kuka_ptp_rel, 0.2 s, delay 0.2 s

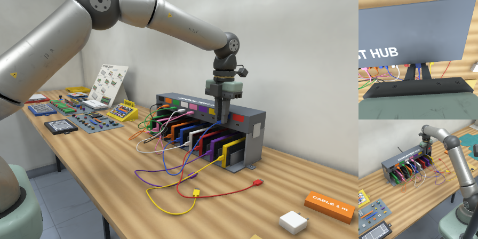R joints 11 41 -5 67 3 73 -16, 650 -154 147, -1 0 -100, 0 -100 0, 15. Torso joints 486. Base. Camera 89 -596 344, 63 73 -28, 76 -65 1

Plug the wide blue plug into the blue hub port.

PTP_REL {A1 0.03, A2 0.28, A3 0.01, A4 -0.55, A5 0.01, A6 0.26, A7 0.01}
GRIP(0.0)
